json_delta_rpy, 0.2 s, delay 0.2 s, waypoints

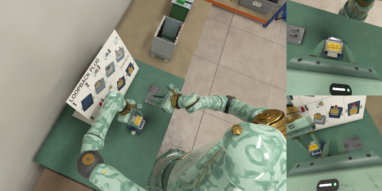R 454 -50 142, 68 33 -66, 45 -89 1, 19. L 425 66 69, -49 -32 -81, -52 85 -2, 57. Base. Camera 251 279 1075, 24 -29 -93, -61 -79 9

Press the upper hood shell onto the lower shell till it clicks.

{"right": {"position": {"x": -0.6, "y": 0.5, "z": 0.3}, "rotation": {"roll": -0.1, "pitch": 0.0, "yaw": 0.1}}, "left": {"position": {"x": -6.3, "y": -2.4, "z": -4.4}, "rotation": {"roll": -0.1, "pitch": 0.0, "yaw": -0.9}, "grip": 0.43}, "base": {"forward": 0.1, "left": -0.1, "turn_left": 0.0}}
